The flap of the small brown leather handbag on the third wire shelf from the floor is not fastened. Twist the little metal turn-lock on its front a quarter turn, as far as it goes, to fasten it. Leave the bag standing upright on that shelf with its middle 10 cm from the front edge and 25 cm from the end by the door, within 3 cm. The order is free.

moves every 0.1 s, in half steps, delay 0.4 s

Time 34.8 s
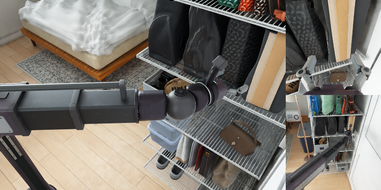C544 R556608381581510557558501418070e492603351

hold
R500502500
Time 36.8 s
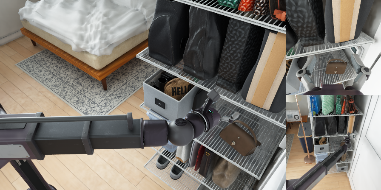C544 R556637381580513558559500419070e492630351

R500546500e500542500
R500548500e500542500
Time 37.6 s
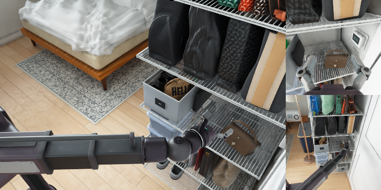C544 R557659381580513558559500419070e492652351

R500548500e500542500
R500548500e500542500
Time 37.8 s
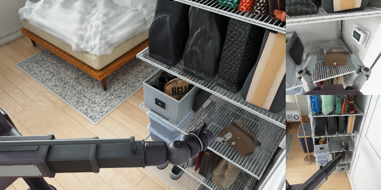C544 R557664381580513558559500419070e492657351

R500548500e500542500
R500550500e500542500
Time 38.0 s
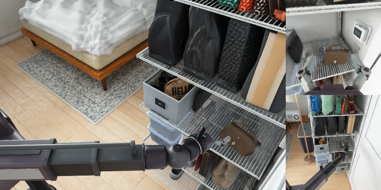C544 R557667381580513558559500419070e492660351

R500550500e500542500
R500550500e500542500
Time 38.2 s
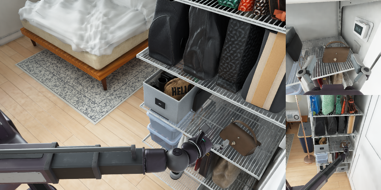C544 R556672381580512558559500419070e492665351

R500550500e500542500
R500548500e500542500
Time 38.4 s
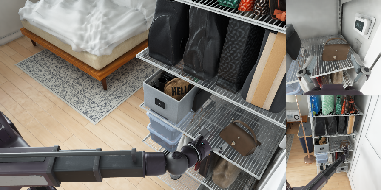C544 R556677381580512558559500419070e492670351

R500548500e500542500
R501548498e500542500
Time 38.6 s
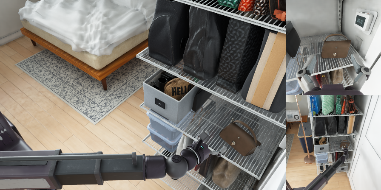C544 R556682381580513558559500419070e492675351

R501550498e500542500
R500550500e500542500
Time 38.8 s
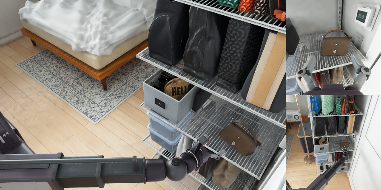C544 R556687381580513558559500419070e492680351

R500546500e500542500
R500542500e498542499
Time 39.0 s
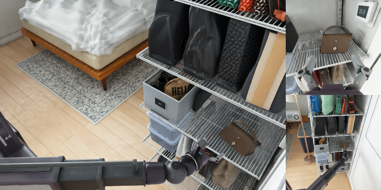C544 R556692381580512558559500419070e492685351

R500536500e498542499
R498528499e498530499
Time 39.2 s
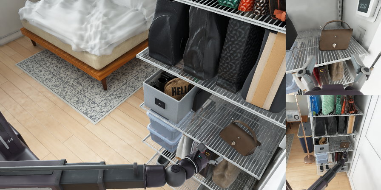C544 R557697381580513558559500419070e492690351

R498518499e498518499
R500510500e500510500
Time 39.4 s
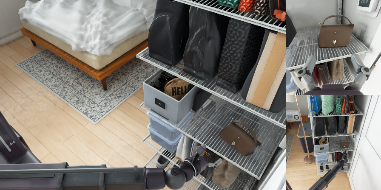C544 R557702381580512558559500419070e492695351

hold
hold
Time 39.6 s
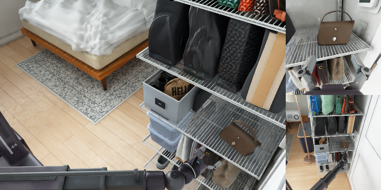C544 R557706381581511558559500419070e492700351

hold
hold
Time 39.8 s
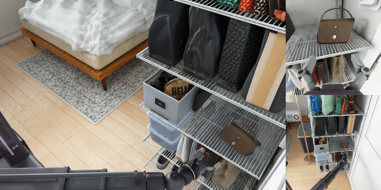C544 R556708381581511558559500419070e492702351

R516504509499500502460
R532506521498500504460
R547510532498502504460
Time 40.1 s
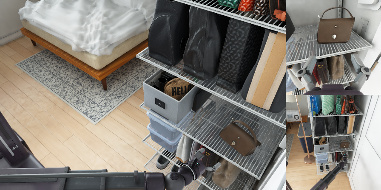C544 R556708381581511558559500419070e492702351

R555510538496502505460
R559512540495500506467
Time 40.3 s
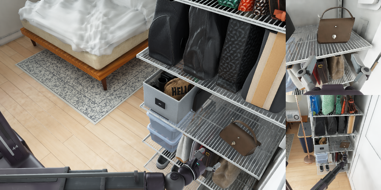C544 R557708381581511558559500419070e492702351

R555510538496500505500
R542508528498502504500
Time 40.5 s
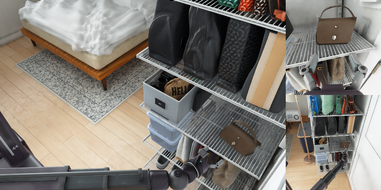C544 R561709384580513558559500419058e496702353

R527506519498500504500
R514502508
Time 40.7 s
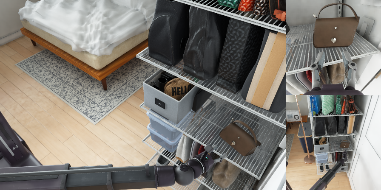C544 R568710389580515557558500419031e502703357

R504500502500500500500
hold
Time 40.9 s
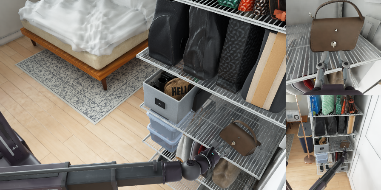C544 R573711393580517557558500418019e508702361

hold
R513504510499500502500
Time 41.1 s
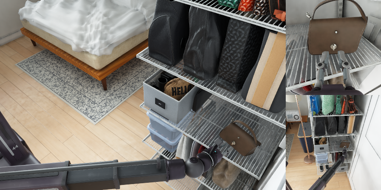C544 R576712394580519557558500419019e512702363

R527508519497498503500
R528508517497498503500
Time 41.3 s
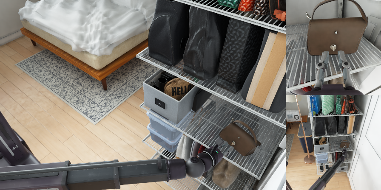C544 R576712394580519557558500418019e512702364

R519504511499500502500
R510502507
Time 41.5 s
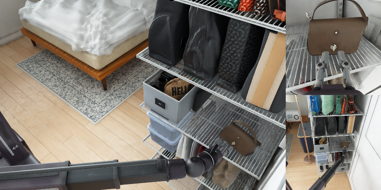C544 R576712395580519557558500418019e512702364

R506502505499500502500
hold
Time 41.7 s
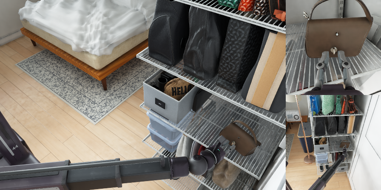C544 R580713397579521557559500419019e515702365

hold
R500500500500500500481
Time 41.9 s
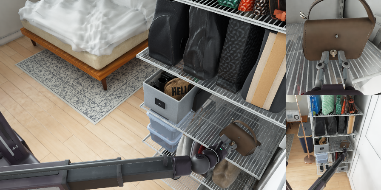C544 R581713398579521557558500419019e518702367

hold
hold
